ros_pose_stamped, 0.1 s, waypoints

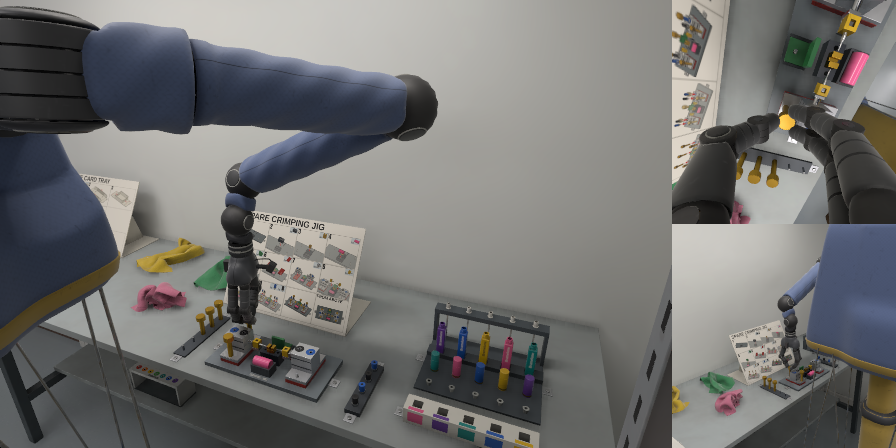R 495 -156 899, 0 0 -100, -97 -23 0, 10, tips 0 -17 176, 15 15 178, -15 18 178. Base. Camera -276 -783 1543, 83 40 -38, 42 -91 -3
pose: {position: {x: 0.4948, y: -0.1560, z: 0.8994}, orientation: {x: 0.783, y: -0.622, z: 0.001, w: 0.000}}
gripper: {position: 0.0104}
thumb: {thumb_x: 0.0000, thumb_y: -0.0169, thumb_z: 0.1757}
index: {index_x: 0.0152, index_y: 0.0146, index_z: 0.1777}
middle: {middle_x: -0.0152, middle_y: 0.0176, middle_z: 0.1780}
base: {forward: 0.0000, left: 0.0000, turn_left: 0.000}

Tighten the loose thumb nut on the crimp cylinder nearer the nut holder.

pose: {position: {x: 0.4937, y: -0.1561, z: 0.8992}, orientation: {x: 0.560, y: -0.829, z: 0.000, w: 0.001}}
gripper: {position: 0.0000}
thumb: {thumb_x: 0.0000, thumb_y: 0.0088, thumb_z: 0.1625}
index: {index_x: 0.0152, index_y: -0.0060, index_z: 0.1684}
middle: {middle_x: -0.0152, middle_y: -0.0041, middle_z: 0.1683}
base: {forward: 0.0000, left: 0.0001, turn_left: 0.000}
